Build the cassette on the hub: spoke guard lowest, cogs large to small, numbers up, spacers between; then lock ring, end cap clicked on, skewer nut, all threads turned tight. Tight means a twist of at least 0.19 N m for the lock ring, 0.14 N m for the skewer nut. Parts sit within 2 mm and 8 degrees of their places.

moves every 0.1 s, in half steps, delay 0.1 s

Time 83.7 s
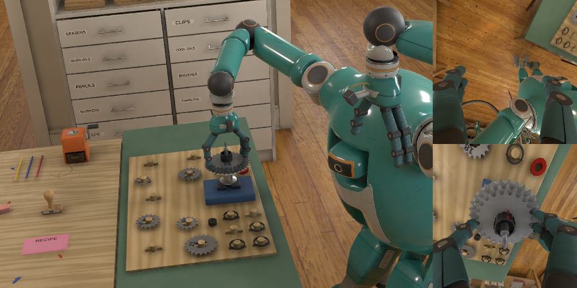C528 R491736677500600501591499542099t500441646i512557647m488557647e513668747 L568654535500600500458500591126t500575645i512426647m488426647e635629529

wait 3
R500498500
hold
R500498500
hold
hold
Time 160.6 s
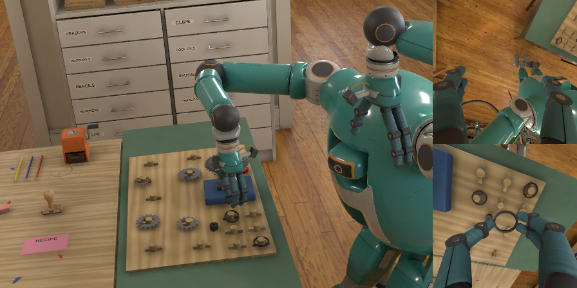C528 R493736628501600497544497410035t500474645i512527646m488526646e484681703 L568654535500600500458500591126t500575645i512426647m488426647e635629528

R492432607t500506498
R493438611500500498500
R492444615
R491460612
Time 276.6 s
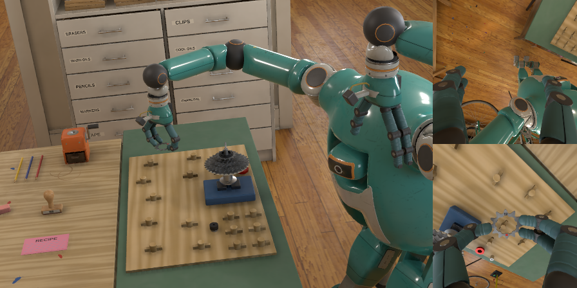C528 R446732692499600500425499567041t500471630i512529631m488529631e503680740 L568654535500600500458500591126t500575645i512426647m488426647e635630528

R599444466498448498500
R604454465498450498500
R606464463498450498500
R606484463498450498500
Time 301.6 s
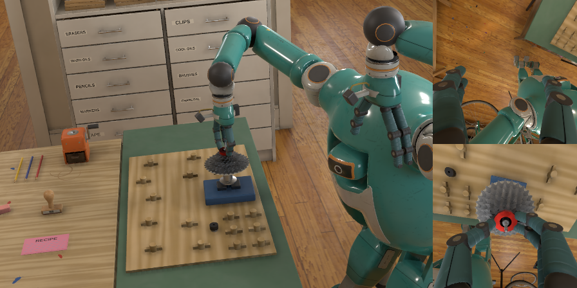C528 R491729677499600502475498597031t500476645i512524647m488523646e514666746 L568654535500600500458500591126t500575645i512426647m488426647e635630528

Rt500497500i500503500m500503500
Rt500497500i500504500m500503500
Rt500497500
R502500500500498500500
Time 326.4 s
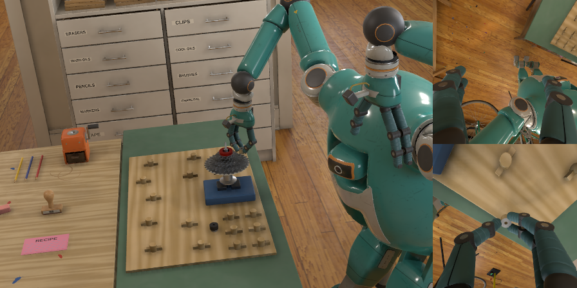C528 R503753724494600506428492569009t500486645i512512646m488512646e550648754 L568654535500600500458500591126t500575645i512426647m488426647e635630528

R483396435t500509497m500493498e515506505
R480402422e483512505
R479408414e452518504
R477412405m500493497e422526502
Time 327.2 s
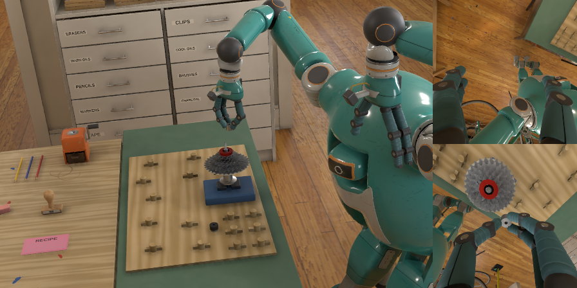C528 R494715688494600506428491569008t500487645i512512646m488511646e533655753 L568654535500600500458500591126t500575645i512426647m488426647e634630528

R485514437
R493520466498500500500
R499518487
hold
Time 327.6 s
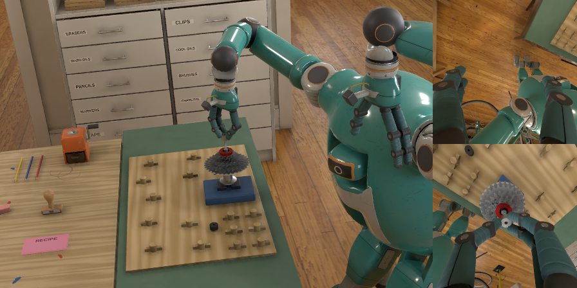C528 R491717677494600506428492569008t500487645i512512646m488511646e513666745 L568654535500600500458500591126t500575645i512426647m488426647e635630528

hold
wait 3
R500502500
hold
R500504502
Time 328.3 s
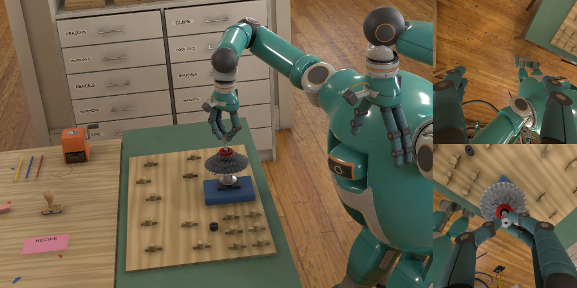C528 R492718677494600506428492569008t500487645i512512646m488511646e513666745 L568654535500600500458500591126t500575645i512426647m488426647e635630528

R500508502
R500510500
R500512500
R500512500
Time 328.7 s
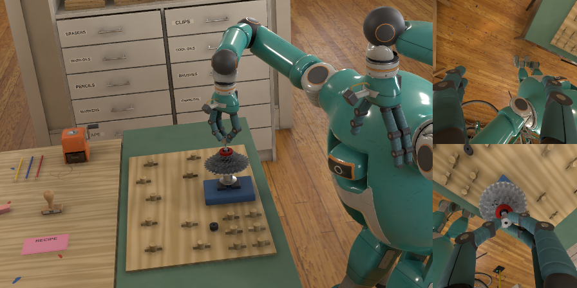C528 R491720677494600506428492569008t500487645i512512646m488511646e513667746 L568654535500600500458500591126t500575645i512426647m488426647e635630528

R500510500
R500510500
R500510500
R500510500
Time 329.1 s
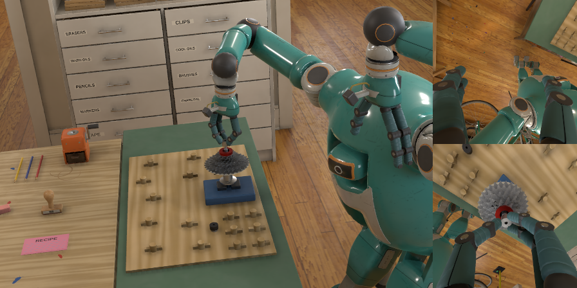C528 R491722677494600506428492569008t500487645i512512646m488511646e513667746 L568654535500600500458500591126t500575645i512426647m488426647e635630528

R500510500
R500510500
R500510500
R500510500
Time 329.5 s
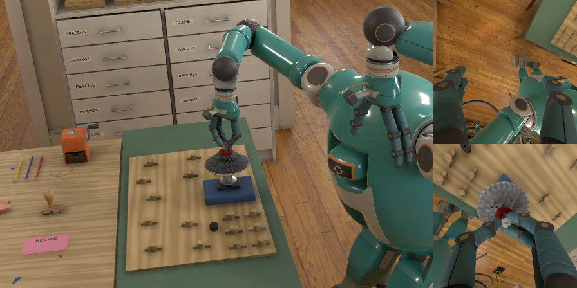C528 R491724677494600506428492569008t500487645i512512646m488511646e513667746 L568654535500600500458500591126t500575645i512426647m488426647e635630528

R500512500
R500510500t500509496m500494498
R500508500
hold
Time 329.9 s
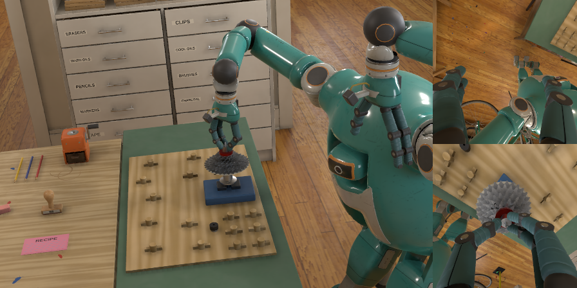C528 R492727677494600506428492569008t500487645i512512646m488511646e512668746 L568654535500600500458500591126t500575645i512426647m488426647e635630528

hold
Rt500507497i500495498m500495498
Rt500502499i500498499m500498499
Rt500499500i500501500m500501500
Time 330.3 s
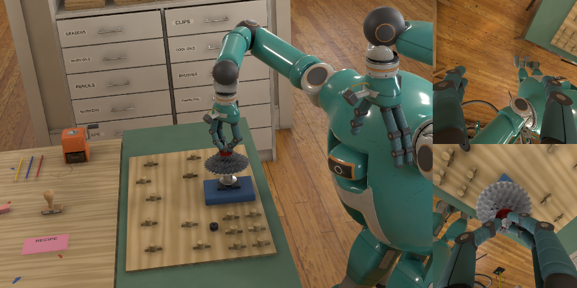C528 R492727677494600506428492569008t500487645i512512646m488512646e512668746 L568654535500600500458500591126t500575645i512426647m488426647e635630528

Rt500498500i500502500m500502500
Rt500497500i500503500m500503500
Rt500496500i500503500m500503500
Ri500503500m500503500
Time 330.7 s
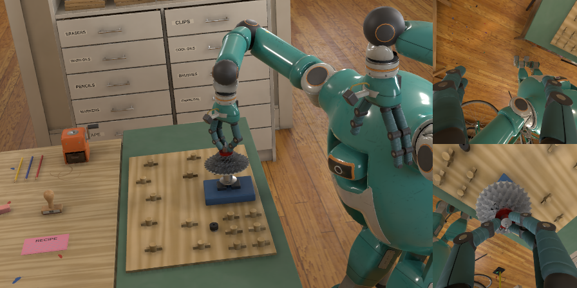C528 R491727677494600506428492569013t500485645i512515646m488514646e512668746 L568654535500600500458500591126t500575645i512426647m488426647e635630528

Rt500497500i500501500
R500498500
R498488502493500494500i500501500m500501500
R498480502488500489500m500501500
R500484502491500492500
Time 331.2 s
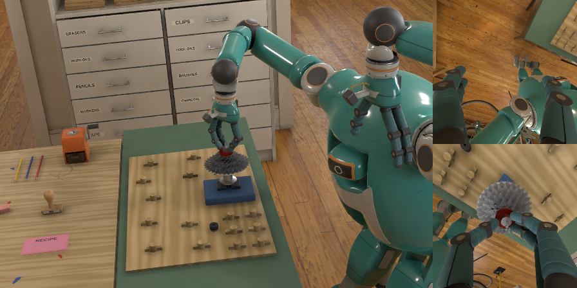C528 R491726677496600503428495569018t500481645i512517646m488517647e514667747 L568654535500600500458500591126t500575645i512426647m488426647e635630528

hold
hold
Rt500503500i500497500m500496500
Rt500504500i500496500m500495500
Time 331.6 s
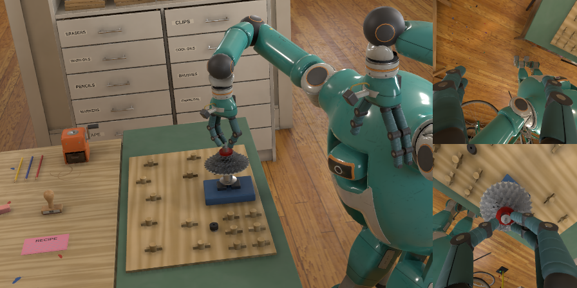C528 R491724677499600500428500569019t500481645i512517646m488518647e516665748 L568654535500600500458500591126t500575645i512426647m488426647e635630528

Ri500496500m500495500
Rt500504500i500496500m500495500
Rt500504500i500496500m500495500
Ri500496500m500495500
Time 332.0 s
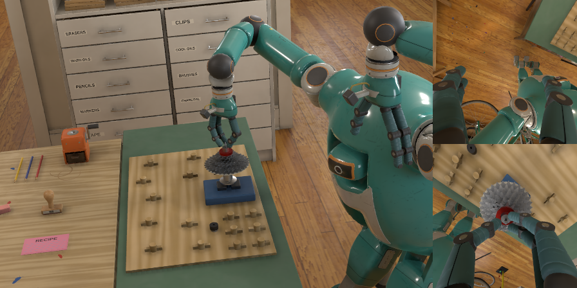C528 R491724677499600500428500569009t500486645i512513646m488512647e516666748 L568654535500600500458500591126t500575645i512426647m488426647e635630528

Rt500504500i500496500m500495500
Rt500504501i500496500m500495500
Ri500496500m500496500
Rt500504500i500495500
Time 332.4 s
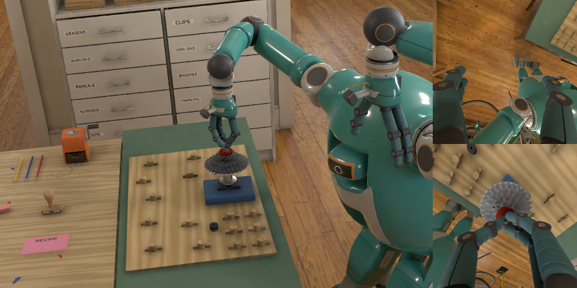C528 R491724677499600500428500569000t500491645i512508646m488506647e516666748 L568654535500600500458500591126t500575645i512426647m488426647e635630528

Rt500502499i500498500m500497499
R500506500t500504498i500498499m500496499
R500510500
R498512500t500505498i500498499m500497499
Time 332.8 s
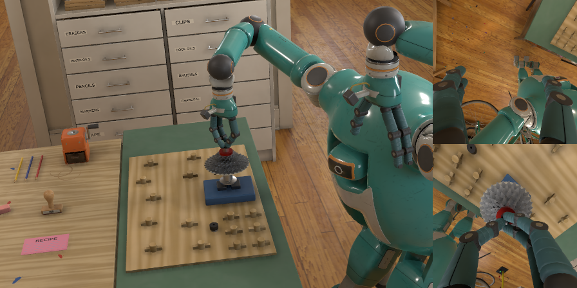C528 R492725677499600500428500569000t500493645i512505646m488503646e516666748 L568654535500600500458500591126t500575645i512426647m488426647e635630528

R498512500500500498500
R500514500
R500514500
R500514500
hold
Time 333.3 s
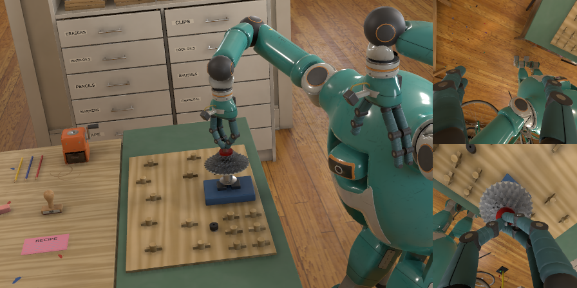C528 R491725677500600500428500569000t500493645i512504645m488502645e515666747 L568654535500600500458500591126t500575645i512426647m488426647e635630528

R500504500
R500498500
R500496500
hold
hold
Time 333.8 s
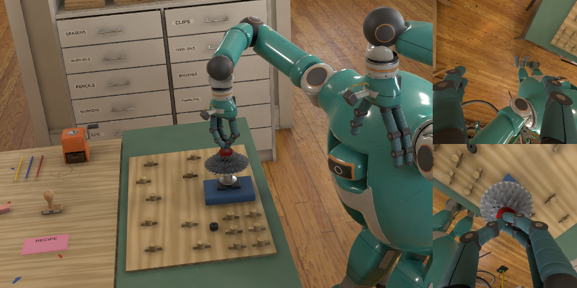C528 R492725677500600500428500569000t500493645i512504646m488503646e515666747 L568654535500600500458500591126t500575645i512426647m488426647e634630528

hold
R498498502t500503499
R498496502t500498500i500504501m500504500
R498492500t500489500i500513501m500514501
R500492500t500483500i500519501m500521501
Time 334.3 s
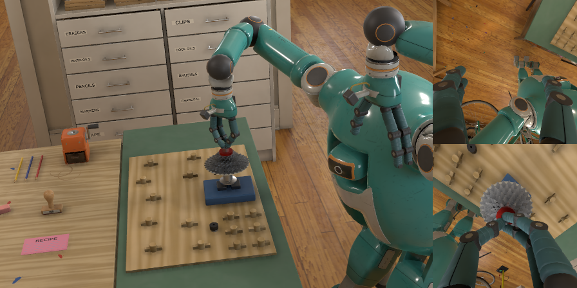C528 R491724677500600500428500569000t500492645i512505646m488503646e515666747 L568654535500600500458500591126t500575645i512426647m488426647e635630528

R500496500t500484500i500517500m500518500
hold
Rt500496500i500505500m500505500
hold
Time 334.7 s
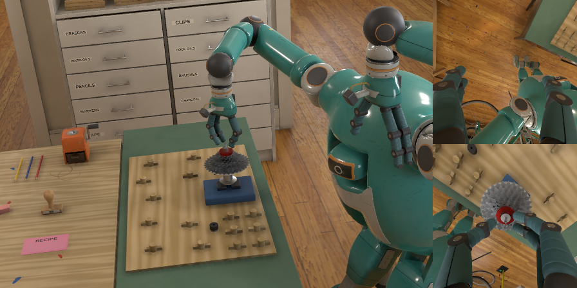C528 R491723677500600500428500569030t500475645i512523646m488522646e515666747 L568654535500600500458500591126t500575645i512426647m488426647e635630528

R500498498
R499486494
R497474485500492500500
R490478459502466502500
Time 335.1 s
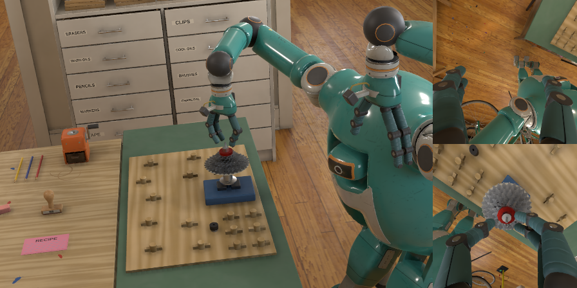C528 R491721676500600500427500569033t500474645i512524646m488524647e515666747 L568654535500600500458500591126t500575645i512426647m488426647e635630528

R483490433502440502500e423544441
R479510424502424502500
R479530424502416502500
R484546431500414502500
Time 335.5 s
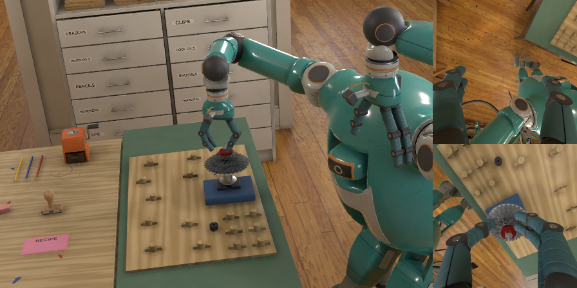C528 R487721662498600500404498527033t500474645i512524646m488524647e501674736 L568654535500600500458500591126t500575645i512426647m488426647e635630528

R485554436499414504500
R486560440499414504500
R487562444497414504500
R486566448497412504500
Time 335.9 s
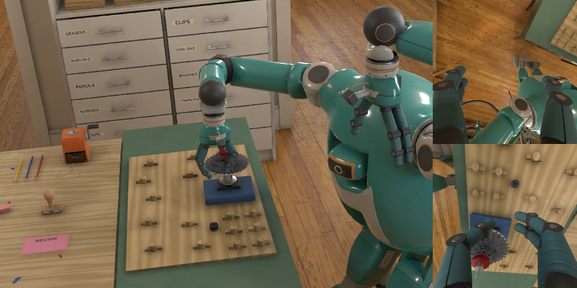C528 R484733648497600499407497462033t500474645i512524646m488524647e490686723 L568654535500600500458500591126t500575645i512426647m488426647e635630528

R486568450497412504500
R488568452498414502500
R489570457498418502500e492534468
R492566468497436504500
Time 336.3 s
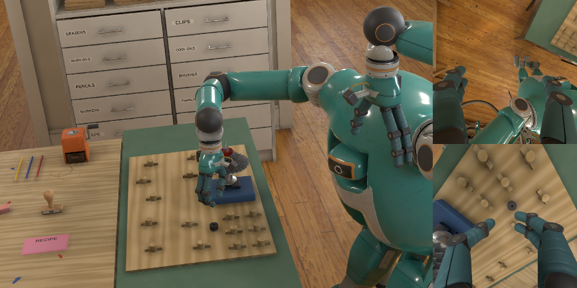C528 R480748637498600496450495413033t500474645i512524646m488524647e487697714 L568654535500600500458500591126t500575645i512426647m488426647e635630528

R496556479498458502500
R498540489500480500500
R498520498500494502500
R500508500
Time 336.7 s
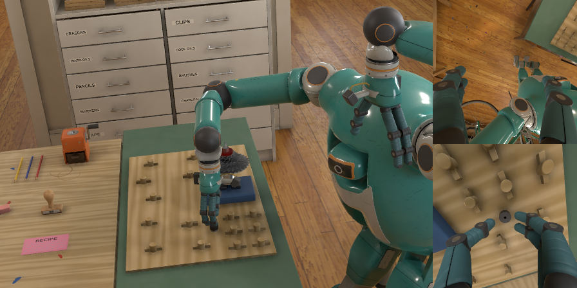C528 R479758633499600495475494403033t500474645i512524646m488524647e486702710 L568654535500600500458500591126t500575645i512426647m488426647e635630528

hold
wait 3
R500502500
R500508502
R500510502
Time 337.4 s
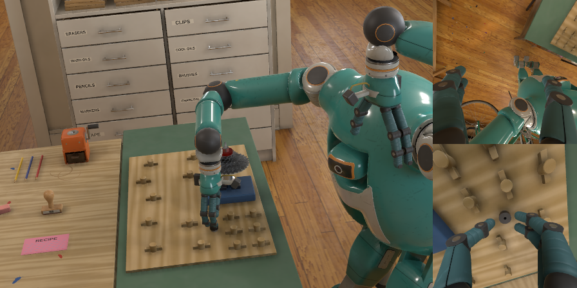C528 R479759633498600494476494403033t500474645i512524646m488524647e487703710 L568654535500600500458500591126t500575645i512426647m488426647e635630528

R500510500
R500510500
R500510500
R500510500
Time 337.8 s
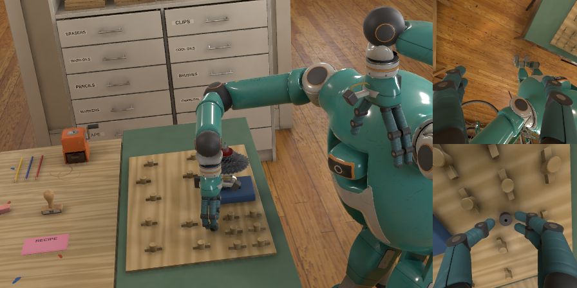C528 R479761633498600494476494403033t500474645i512524646m488524647e487704710 L568654535500600500458500591126t500575645i512426647m488426647e635630528

R500510500
R500510500
R500510500
R500510500
